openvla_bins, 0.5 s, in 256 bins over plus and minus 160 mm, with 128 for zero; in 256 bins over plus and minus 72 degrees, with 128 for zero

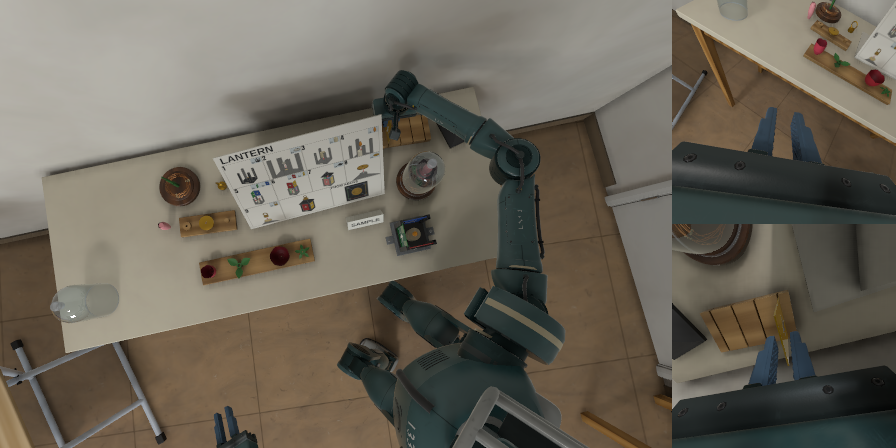R 153 -292 1094, 1 11 99, -99 15 -1, 17. L -272 463 928, -40 -58 71, 84 -54 4, 19. Base. Camera 1922, 0 -11 -99

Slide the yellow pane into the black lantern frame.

128 130 132 128 128 128 23 128 128 128 128 128 128 45 128 128 128
